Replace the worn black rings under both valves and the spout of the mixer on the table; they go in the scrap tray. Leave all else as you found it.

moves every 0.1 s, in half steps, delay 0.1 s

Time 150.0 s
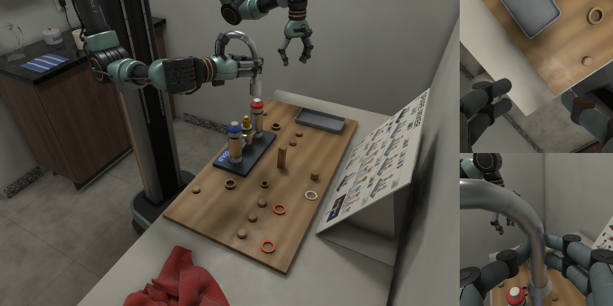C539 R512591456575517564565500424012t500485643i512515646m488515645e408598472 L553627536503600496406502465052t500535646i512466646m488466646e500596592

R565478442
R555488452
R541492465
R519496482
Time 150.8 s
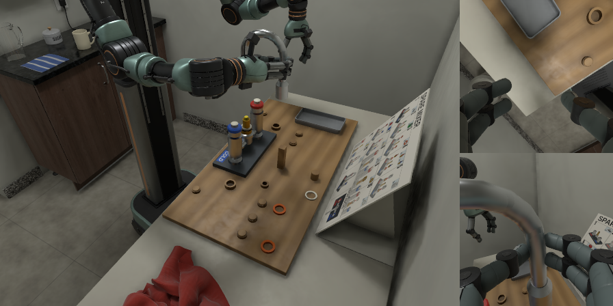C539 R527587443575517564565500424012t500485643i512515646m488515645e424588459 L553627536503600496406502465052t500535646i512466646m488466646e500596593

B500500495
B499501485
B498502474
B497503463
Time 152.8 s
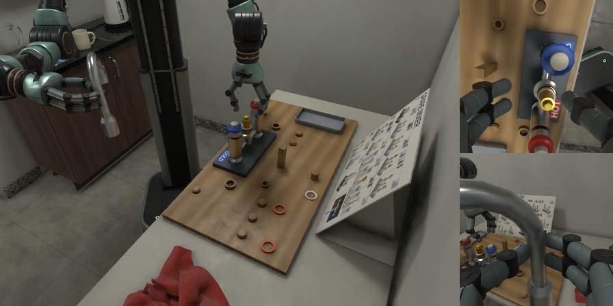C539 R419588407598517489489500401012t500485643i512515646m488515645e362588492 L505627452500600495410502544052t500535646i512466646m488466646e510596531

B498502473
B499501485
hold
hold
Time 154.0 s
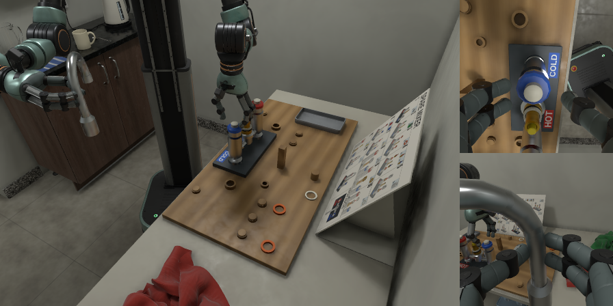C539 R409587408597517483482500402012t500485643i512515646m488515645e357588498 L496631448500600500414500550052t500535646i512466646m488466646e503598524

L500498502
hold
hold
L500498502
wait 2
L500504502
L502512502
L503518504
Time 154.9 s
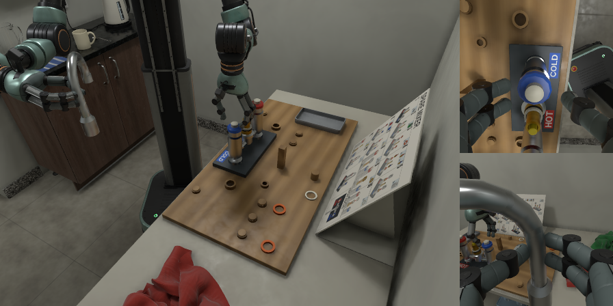C539 R409588408597517483482500402012t500485643i512515646m488515645e357588498 L496632447500600499414500551052t500535646i512466646m488466646e504598524

L501522504
L500524502
L500522502
L498512502
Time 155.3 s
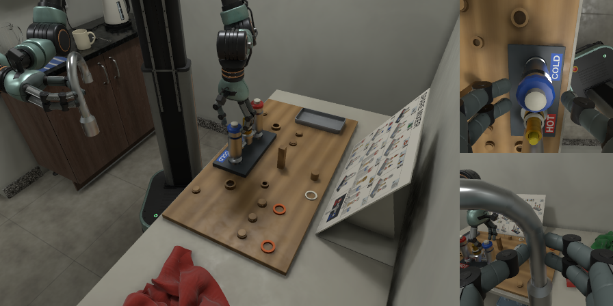C539 R409587408597517483482500402012t500485643i512515646m488515645e357588498 L497637448500600500414500551052t500535646i512466646m488466646e503598525

hold
hold
hold
Lt500491500i500508500m500508500
Lt500488500i500512500m500512500
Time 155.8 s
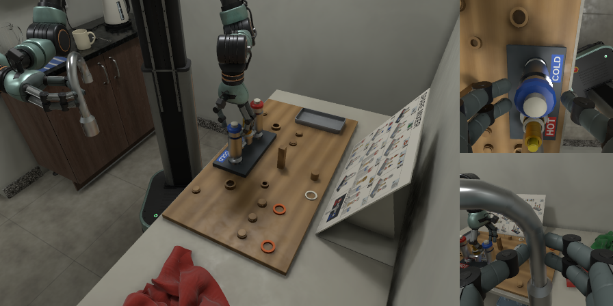C539 R409588408597517483482500402012t500485643i512515646m488515645e357588498 L496638448500600500414500551052t500535646i512466646m488466646e502598525

Lt500488500i500512500m500512500
Lt500496499i500503500m500503500
Ri500470484m500471485 Lt500481493i500511496m500513496
Lt500468485i500522492m500524491
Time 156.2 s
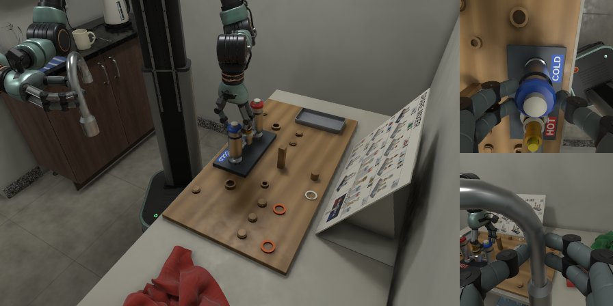C539 R409588408597517483482500402012t500485643i512515646m488515645e357588498 L496638448500600500414500551038t500528646i512474647m488473647e503598525

L500492502t500472487i500520493m500522492
L500478502t500470487i500522493m500524492
L500464502t500467485i500525491m500527490
L501458504500500500500t500464482i500528489m500530488
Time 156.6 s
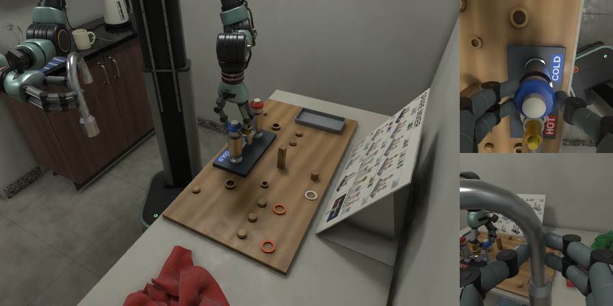C539 R409588408597517483482500402012t500485643i512515646m488515645e357588498 L496636447500600500414500551034t500526645i512475646m488473647e503598525

L501472504t500465483i500527490
Lt500470487i500523492m500526491
L498496502
Lt500466484i500526490m500529489
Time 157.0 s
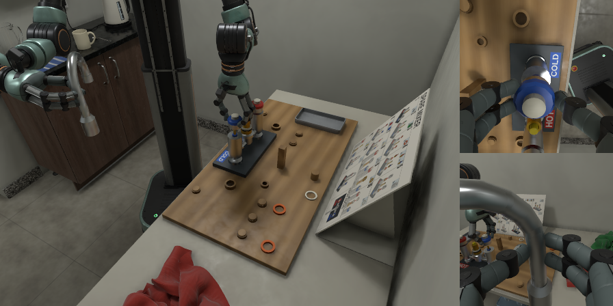C539 R409588408597517483482500402012t500485643i512515646m488515645e357588498 L496631448500600500414500550034t500526645i512475646m488473647e504597524

Lt500463481i500529489m500532487
Lt500461479i500530487m500533486
hold
Li500530488
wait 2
L480492489496500499500
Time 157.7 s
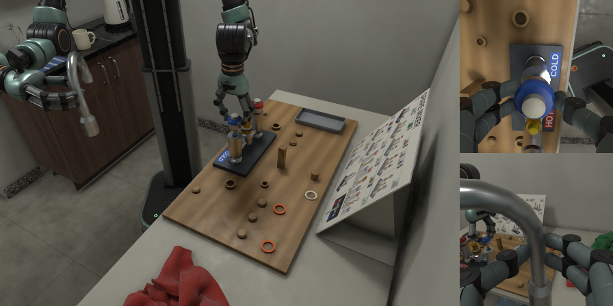C539 R409588408597517483482500402012t500485643i512515646m488515645e357588498 L496631448500600500414500550034t500525645i512475646m488473646e504597524

L461490474494500499500
L452504466498500500500
L452528466504500499500t500464482i500529489m500532487
L458558469504500499500t500469486i500524491m500527490
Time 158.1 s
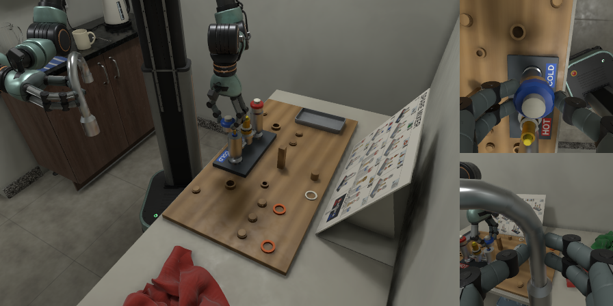C539 R409587408597517482482500402012t500485643i512515646m488515645e357588498 L489632442500600498414501550034t500525645i512475646m488473646e492599518

L465584475502500500500m500528490
L473596482t500465483i500527490m500531488
L475598484t500462480i500530488m500534486
L477594484
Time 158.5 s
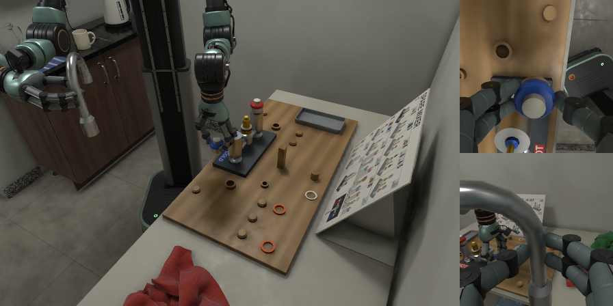C539 R409588408597517482482500402012t500485643i512515646m488515645e357588498 L482650436500600501414500550034t500525645i512475646m488473647e483599516

L479584485
L486566492
L494542499
L498520502
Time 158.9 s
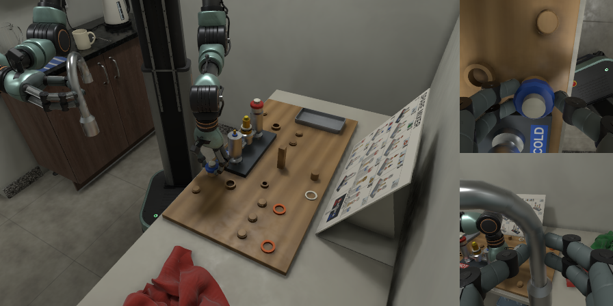C539 R409588408597517482482500402012t500485643i512515646m488515645e357588498 L478667433500600501414500550034t500525645i512475646m488473647e480598513

Lt500467484i500526490m500530488
Lt500471487i500523492m500527490
Lt500472489i500521493m500525491
hold
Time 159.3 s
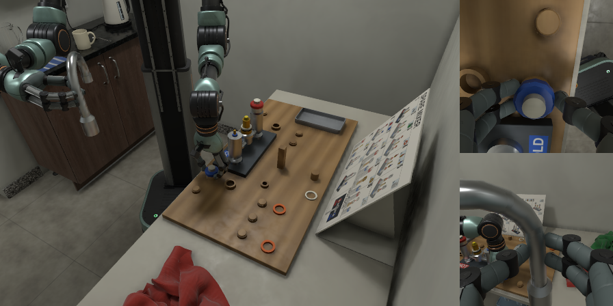C539 R409588408597517483482500402012t500485643i512515646m488515645e357588498 L478669434500600500414500550034t500526645i512475646m488473647e480598513

hold
Lt500485495i500511497m500513496
Lt500499500i500500501m500500501
L500496502t500501500i500498500m500499500
L500492502t500502500i500497500m500497500
L500476502t500503499i500497499m500497499
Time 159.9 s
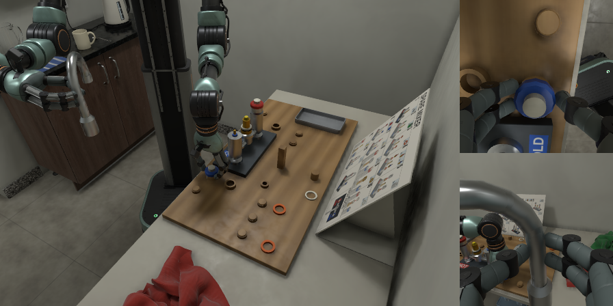C539 R409587408597517483482500402012t500485643i512515646m488515645e357588498 L478668434500600500414500550039t500528645i512473647m488471647e480598513

L503454504t500506500i500494500m500494500
L512426512t500506500i500494500m500496500
L524406522
L536396530
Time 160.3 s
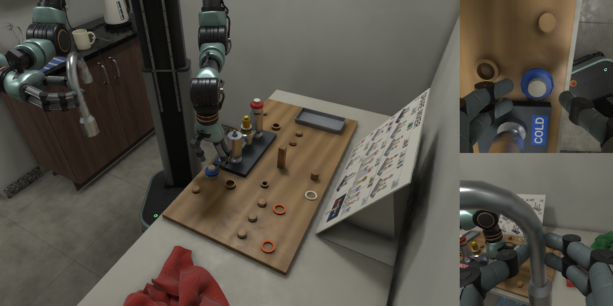C539 R409588408597517483482500402012t500485643i512515646m488515645e357588498 L480654435500600499414500550050t500534645i512467646m488466647e482599516

L542402533
L547426539
L552458544502498500500
L554486544
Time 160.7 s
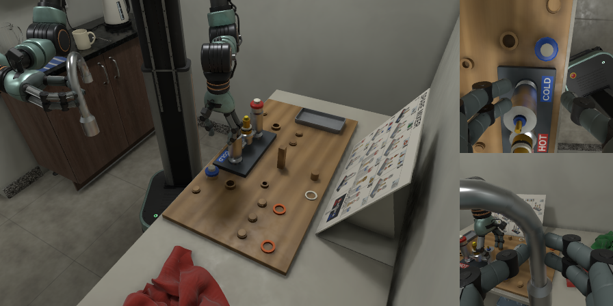C539 R409588408597517483482500402012t500485643i512515646m488515645e357588498 L488639442500600499414501550051t500535645i512466646m488466647e490599519

L547506537
L526508524
L508502511
hold
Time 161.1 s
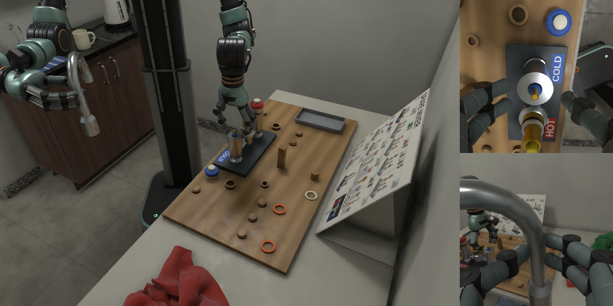C539 R410587409597517483482500402012t500485643i512515646m488515645e357588498 L496640448500600500413500550051t500535645i512466646m488466647e501599526

hold
hold
L500516502
L500532502
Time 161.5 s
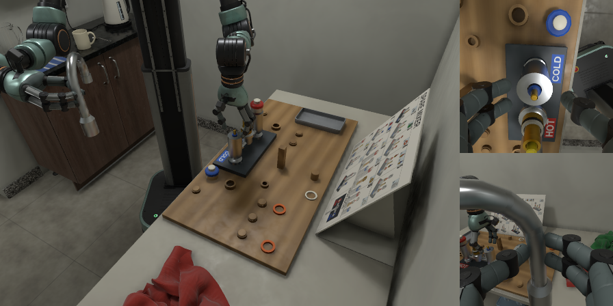C539 R409588408597517483482500402012t500485643i512515646m488515645e357588498 L496640448500600500413500550051t500535645i512466646m488466647e502599526

L501538504
L498532502
L498518502
hold
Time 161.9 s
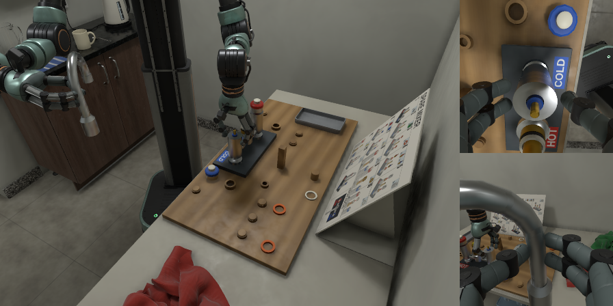C539 R409587408597517483482500402012t500485643i512515646m488515645e357588498 L496648448500600500413500550051t500535645i512466646m488466647e500599527

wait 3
Lt500496500i500504500m500504500
Rt500531482 Lt500489500i500512500m500512500
Lt500491498i500507499m500508498
Lt500498500i500502500m500502500
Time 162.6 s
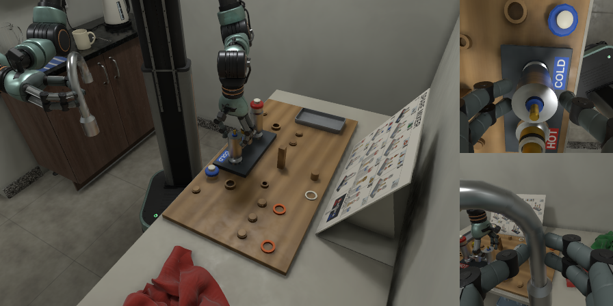C539 R409588408597517483482500402012t500485643i512515646m488515645e357588498 L496648448500600500413500550044t500531645i512470646m488470647e500599527

Lt500492498i500505499m500506498
Lt500477492i500518495m500519495
Lt500464483i500529489m500530489
Lt500462480i500531487m500532487
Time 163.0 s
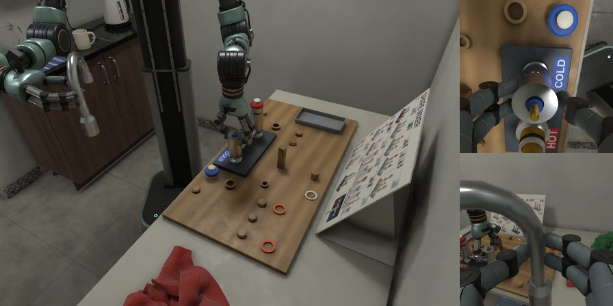C539 R409588408597517483482500402012t500485644i512515646m488515645e357588498 L496648448500600500413500550036t500526645i512474646m488474646e500599527

L500494502i500531488
L500476502t500463481m500532487
L498454502
L498430502
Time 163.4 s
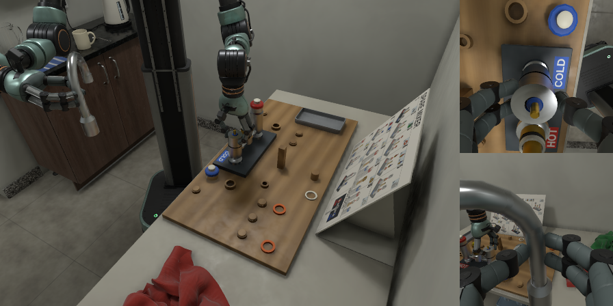C539 R409588408597517483482500402012t500485644i512515646m488515645e357588498 L496646448500600500413500550034t500525644i512474646m488474646e500599527

L504416501
L527430489500506500500
L549460477500514502500
L566498468500520502500
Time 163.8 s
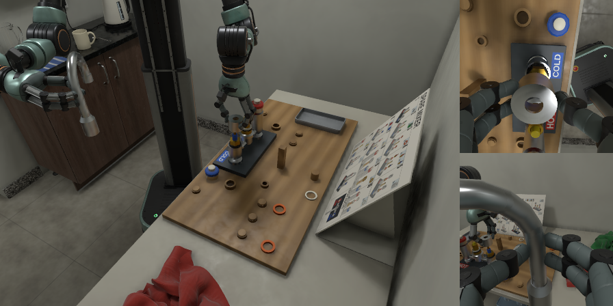C539 R409587408597517483482500402012t500485644i512515646m488515645e357588498 L498632447500600500414501551034t500525644i512474646m488474646e506597523

L569528466500520500500
L558560474500518500500
L544582482500514500500
L538594483498512498500
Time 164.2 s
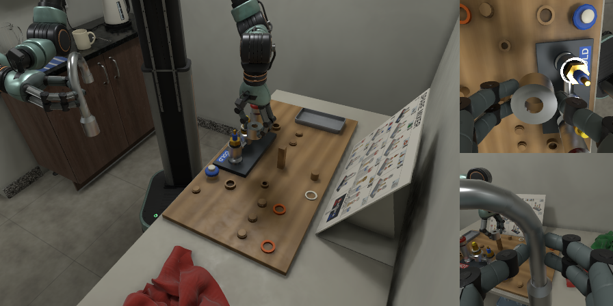C539 R410588408597517482482500402012t500485644i512515646m488515645e357588498 L512637440499600501422499562034t500525644i512474646m488474646e514592519

L534596484498510498500
L532594484498510498500
L528586487498508500500
L517568493500506500500
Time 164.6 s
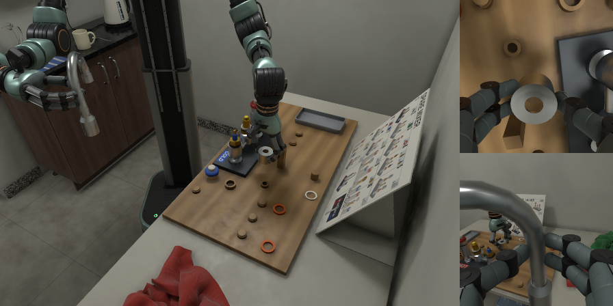C539 R409587408597517482482500402012t500485644i512515646m488515645e357588498 L520658436500600500427500568034t500525644i512474646m488474646e512592515

L506546499
L498520502
L499504504498500498500
L499498504
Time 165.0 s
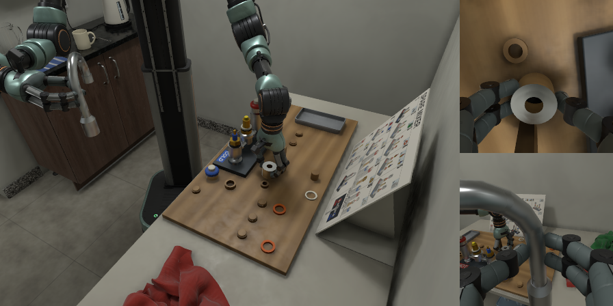C539 R410588408597517483482500402012t500485644i512515646m488515645e357588498 L522669435499600501429499570034t500525644i512474646m488474646e510592511

hold
hold
hold
L498498500
hold
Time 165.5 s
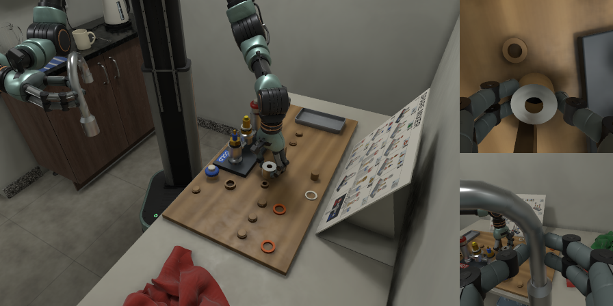C539 R409588408597517483482500402012t500485644i512515646m488515645e357588498 L522669435500600500429500570034t500525644i512474646m488474646e510592512

L500498500
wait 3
L498496502t500480493i500516495m500517495
Lt500501500i500501500m500501500
L498494502t500501500i500499500m500499500
